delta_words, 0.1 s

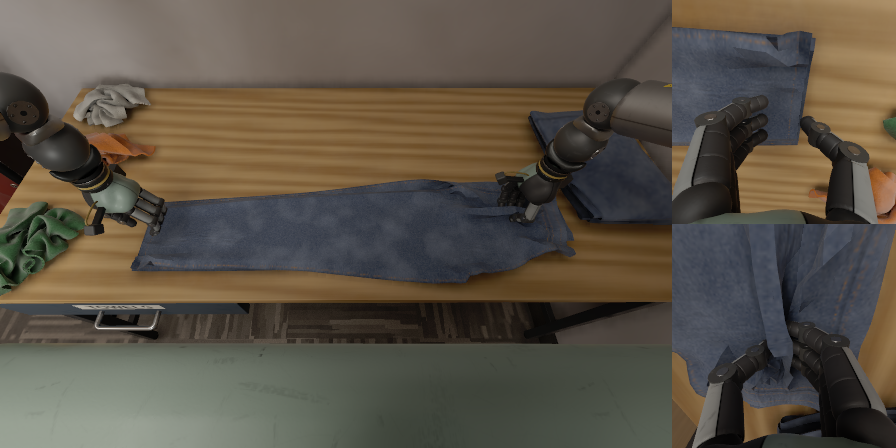R 438 626 395, -1 100 0, 1 0 100, 10, tips 0 -19 145, 23 7 147, 0 8 148, -23 10 147. L -429 575 332, 0 100 0, -100 0 0, 37, tips 0 28 145, 23 -26 146, 0 -27 146, -23 -27 146. Base. Head 0 60. Camera 1429, 0 87 49, 100 0 0

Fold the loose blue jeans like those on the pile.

R down 3 near 2 tipaway 0 close 10t500502499i500495500m500492499r500493500 L right 0 open 1t500500500i500499500m500500500r500500500 B500500500
